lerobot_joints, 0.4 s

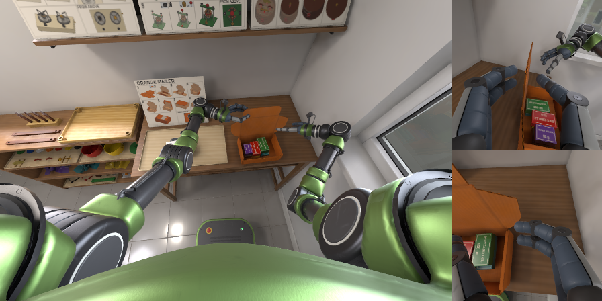R joints 36 17 93 63 -102 44, 627 -404 1004, 76 13 -64, 17 -99 0, 79, tips 0 -104 126, 12 -8 133, -12 -8 133. L joints -11 42 43 87 -108 2, 661 -127 1080, 18 -98 -11, -98 -19 9, 30, tips 0 24 145, 12 -23 146, -12 -23 146. Torso joints 676. Base. Head -2 60. Camera 102 -4 1665, 50 -2 -87, -3 -100 0
{"right_j1.pos": 36.0, "right_j2.pos": 16.7, "right_j3.pos": 93.0, "right_j4.pos": 62.9, "right_j5.pos": -102.3, "right_j6.pos": 43.8, "right_grip.pos": 62, "right_thumb_x.pos": 0.0, "right_thumb_y.pos": -104.1, "right_thumb_z.pos": 126.2, "right_index_x.pos": 11.5, "right_index_y.pos": -8.5, "right_index_z.pos": 132.7, "right_middle_x.pos": -11.5, "right_middle_y.pos": -8.5, "right_middle_z.pos": 132.6, "left_j1.pos": -10.7, "left_j2.pos": 42.1, "left_j3.pos": 43.1, "left_j4.pos": 86.9, "left_j5.pos": -108.4, "left_j6.pos": 2.2, "left_grip.pos": 23, "left_thumb_x.pos": 0.0, "left_thumb_y.pos": 24.0, "left_thumb_z.pos": 145.4, "left_index_x.pos": 11.5, "left_index_y.pos": -22.7, "left_index_z.pos": 146.4, "left_middle_x.pos": -11.5, "left_middle_y.pos": -22.8, "left_middle_z.pos": 146.3, "t1.pos": 675.9, "forward.pos": 0.0, "left.pos": 0.0, "turn_left.pos": 0.0, "pan.pos": -2.0, "tilt.pos": 59.9}

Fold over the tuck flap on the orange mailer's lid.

{"right_j1.pos": 36.0, "right_j2.pos": 16.7, "right_j3.pos": 93.0, "right_j4.pos": 62.9, "right_j5.pos": -102.3, "right_j6.pos": 43.8, "right_grip.pos": 62, "right_thumb_x.pos": 0.0, "right_thumb_y.pos": -103.8, "right_thumb_z.pos": 126.7, "right_index_x.pos": 11.5, "right_index_y.pos": -8.7, "right_index_z.pos": 132.5, "right_middle_x.pos": -11.5, "right_middle_y.pos": -8.6, "right_middle_z.pos": 132.6, "left_j1.pos": -10.9, "left_j2.pos": 42.4, "left_j3.pos": 42.6, "left_j4.pos": 86.8, "left_j5.pos": -108.3, "left_j6.pos": 2.0, "left_grip.pos": 13, "left_thumb_x.pos": 0.0, "left_thumb_y.pos": 15.7, "left_thumb_z.pos": 145.4, "left_index_x.pos": 11.5, "left_index_y.pos": -15.4, "left_index_z.pos": 146.4, "left_middle_x.pos": -11.5, "left_middle_y.pos": -16.5, "left_middle_z.pos": 146.3, "t1.pos": 675.9, "forward.pos": 0.0, "left.pos": -0.1, "turn_left.pos": 0.0, "pan.pos": -2.1, "tilt.pos": 59.8}
